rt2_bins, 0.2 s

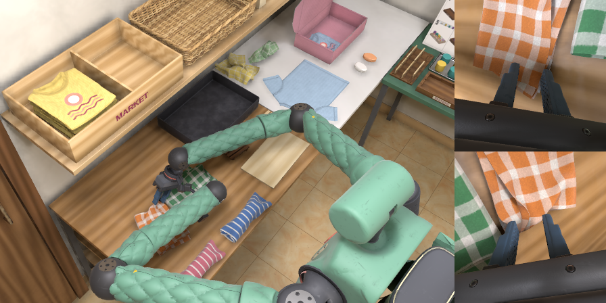R 797 123 859, 5 54 -84, 9 84 54, 33. L 658 125 854, 30 49 -82, -5 -85 -53, 29. Base. Camera -24 700 2474, 39 -46 -80, -73 -68 4

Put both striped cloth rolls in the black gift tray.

0 129 118 141 117 131 123 180 128 127 141 110 130 128 187 128 128 128
